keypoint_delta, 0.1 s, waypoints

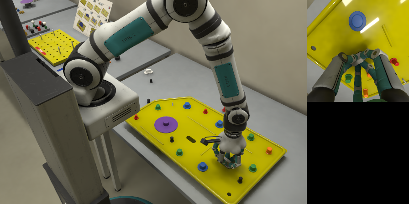R 235 857 666, -1 100 0, 75 0 66, 10, tips 0 -13 147, 22 -8 145, 8 10 145, -7 10 146, -22 -7 145. Base. Camera 885, -4 64 77, 100 6 0

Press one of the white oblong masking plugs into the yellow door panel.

R499517500508500506494500493t500507496i493501497m498495497r501494497l508501496 B500500500
